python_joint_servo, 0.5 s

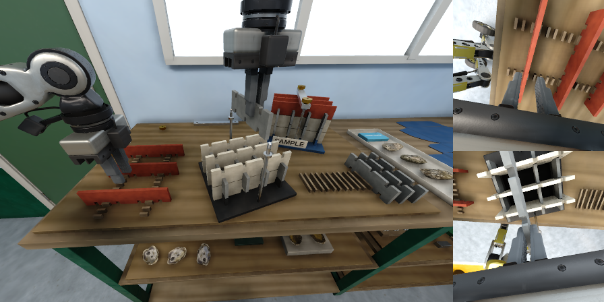R joints 131 7 -103 71 -49 97 33, 420 9 1108, 0 0 -100, 49 -87 0, 7. L joints 102 73 -82 123 104 -104 -25, 337 295 968, 0 0 -100, 97 22 0, 24. Torso joints 323. Base. Head 10 36. Camera 127 15 1213, 80 13 -58, 17 -99 0
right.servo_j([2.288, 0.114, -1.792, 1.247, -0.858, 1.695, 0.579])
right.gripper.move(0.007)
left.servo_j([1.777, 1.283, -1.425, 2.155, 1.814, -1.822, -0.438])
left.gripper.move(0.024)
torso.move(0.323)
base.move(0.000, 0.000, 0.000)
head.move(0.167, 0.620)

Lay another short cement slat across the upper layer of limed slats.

right.servo_j([2.208, -0.055, -1.823, 1.254, -0.878, 1.535, 0.695])
right.gripper.move(0.000)
left.servo_j([1.726, 1.366, -1.458, 2.185, 1.753, -1.768, -0.515])
head.move(0.166, 0.620)
